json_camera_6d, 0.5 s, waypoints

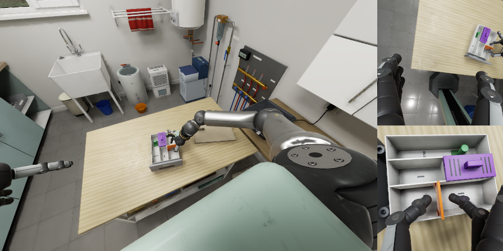R -106 128 827, -51 50 69, -16 -85 50, 30, tips 0 -25 145, 23 102 130, 0 23 147, -23 102 129. L -413 144 346, -7 30 95, 88 -43 21, 126, tips 0 76 145, 23 -74 147, 0 -74 147, -23 -74 147. Base. Head -28 50. Camera 783, 0 -64 -77
{"right": {"position": [-0.106, 0.128, 0.827], "rotation": [-0.842, -0.146, -0.519, -0.160, -0.852, 0.499], "gripper": 0.030, "thumb": [0.000, -0.025, 0.145], "index": [0.023, 0.102, 0.130], "middle": [0.000, 0.023, 0.147], "ring": [-0.023, 0.102, 0.129]}, "left": {"position": [-0.413, 0.144, 0.346], "rotation": [-0.475, -0.850, 0.229, 0.877, -0.434, 0.205], "gripper": 0.126, "thumb": [0.000, 0.076, 0.145], "index": [0.023, -0.074, 0.147], "middle": [0.000, -0.074, 0.147], "ring": [-0.023, -0.074, 0.147]}, "base": [0.000, 0.000, 0.000], "head": [-0.494, 0.872]}

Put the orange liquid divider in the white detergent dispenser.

{"right": {"position": [-0.100, 0.094, 0.776], "rotation": [-0.842, -0.145, -0.519, -0.160, -0.852, 0.498], "gripper": 0.060, "thumb": [0.000, -0.040, 0.145], "index": [0.023, 0.103, 0.129], "middle": [0.000, 0.038, 0.147], "ring": [-0.023, 0.102, 0.130]}, "left": {"position": [-0.413, 0.144, 0.346], "rotation": [-0.475, -0.850, 0.230, 0.877, -0.434, 0.205], "gripper": 0.126, "thumb": [0.000, 0.076, 0.145], "index": [0.023, -0.074, 0.147], "middle": [0.000, -0.074, 0.147], "ring": [-0.023, -0.074, 0.147]}, "base": [0.000, 0.000, 0.000], "head": [-0.494, 0.872]}
